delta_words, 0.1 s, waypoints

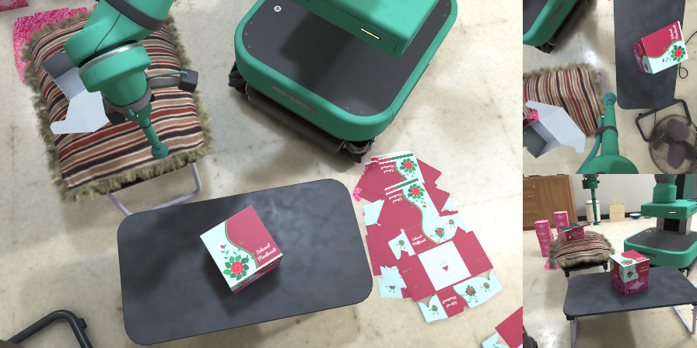R -188 789 331, 0 100 -1, 30 -1 -95, 40. Camera 1285, 1 94 34, 100 -1 0

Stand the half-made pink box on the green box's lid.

R left 35 up 14 away 39 tipaway 0
